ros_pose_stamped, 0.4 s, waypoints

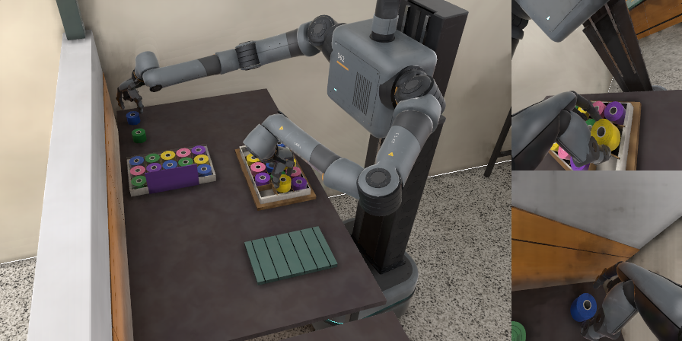R 673 -592 66, 0 0 -100, 56 -83 -1, 41, tips 17 7 124, 27 85 125, 6 44 74, -13 40 67. L 359 13 67, 0 1 -100, 82 58 0, 27, tips 17 -15 124, 26 -73 125, 6 -45 63, -13 -42 57. Base. Camera 876 942 997, -32 -69 -65, -90 43 -1
right_pose: {position: {x: 0.6727, y: -0.5919, z: 0.0658}, orientation: {x: -0.956, y: -0.294, z: 0.001, w: 0.002}}
right_gripper: {position: 0.0406}
right_thumb: {thumb_x: 0.0168, thumb_y: 0.0072, thumb_z: 0.1237}
right_index: {index_x: 0.0270, index_y: 0.0851, index_z: 0.1250}
right_middle: {middle_x: 0.0056, middle_y: 0.0436, middle_z: 0.0744}
right_ring: {ring_x: -0.0131, ring_y: 0.0403, ring_z: 0.0666}
left_pose: {position: {x: 0.3591, y: 0.0126, z: 0.0674}, orientation: {x: -0.461, y: -0.887, z: -0.004, w: 0.002}}
left_gripper: {position: 0.0274}
left_thumb: {thumb_x: 0.0167, thumb_y: -0.0151, thumb_z: 0.1237}
left_index: {index_x: 0.0259, index_y: -0.0729, index_z: 0.1249}
left_middle: {middle_x: 0.0056, middle_y: -0.0451, middle_z: 0.0629}
left_ring: {ring_x: -0.0135, ring_y: -0.0420, ring_z: 0.0566}
base: {forward: 0.0000, left: 0.0000, turn_left: 0.000}

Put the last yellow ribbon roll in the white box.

right_pose: {position: {x: 0.6725, y: -0.5920, z: 0.0664}, orientation: {x: -0.955, y: -0.297, z: 0.001, w: 0.003}}
right_gripper: {position: 0.0416}
right_thumb: {thumb_x: 0.0169, thumb_y: 0.0067, thumb_z: 0.1237}
right_index: {index_x: 0.0273, index_y: 0.0856, index_z: 0.1250}
right_middle: {middle_x: 0.0056, middle_y: 0.0440, middle_z: 0.0741}
right_ring: {ring_x: -0.0132, ring_y: 0.0404, ring_z: 0.0664}
left_pose: {position: {x: 0.3591, y: 0.0126, z: 0.0474}, orientation: {x: -0.459, y: -0.889, z: -0.003, w: 0.000}}
left_gripper: {position: 0.0121}
left_thumb: {thumb_x: 0.0187, thumb_y: -0.0269, thumb_z: 0.1226}
left_index: {index_x: 0.0249, index_y: -0.0622, index_z: 0.1228}
left_middle: {middle_x: 0.0056, middle_y: -0.0446, middle_z: 0.0636}
left_ring: {ring_x: -0.0132, ring_y: -0.0408, ring_z: 0.0576}
